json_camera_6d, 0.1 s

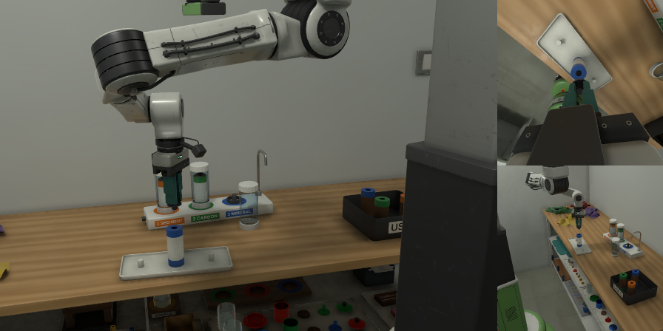R -186 80 1249, 2 96 28, 37 -27 89, 14. Base. Camera 613, -2 -96 -28
{"arm": {"position": [-0.186, 0.080, 1.249], "rotation": [-0.931, -0.086, 0.356, 0.366, -0.272, 0.890], "gripper": 0.014}, "base": [0.000, 0.000, 0.000]}

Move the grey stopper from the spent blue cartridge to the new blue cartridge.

{"arm": {"position": [-0.190, 0.080, 1.247], "rotation": [-0.932, -0.085, 0.351, 0.361, -0.271, 0.892], "gripper": 0.000}, "base": [0.000, 0.000, 0.000]}
